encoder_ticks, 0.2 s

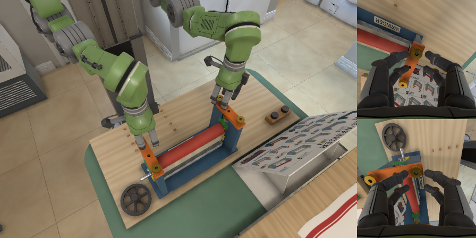R joints -10 -5 88 29 120 148 -42, 527 -119 238, 0 0 -100, -99 14 0, 33, tips 18 -24 147, 18 24 147, -18 24 146, -18 -24 147. L joints -3 -2 83 34 116 152 51, 540 170 239, 0 0 -100, -37 93 0, 33, tips 19 25 147, 18 -24 147, -18 -24 147, -18 24 147. Torso joints 832. Base. Camera 851 -181 800, -48 26 -83, 51 86 -3
1934,1992,3051,2383,3412,3732,1571,33,18,-24,147,18,24,147,-18,24,146,-18,-24,147,2009,2025,2988,2432,3371,3782,2631,33,19,25,147,18,-24,147,-18,-24,147,-18,24,147,832,0,0,2048

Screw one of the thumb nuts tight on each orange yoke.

1933,1961,3076,2396,3398,3748,1227,33,18,-24,147,18,24,147,-18,24,146,-18,-24,147,2019,2005,3002,2446,3355,3802,2937,34,19,25,147,18,-25,147,-18,-25,147,-18,24,147,829,0,0,2048
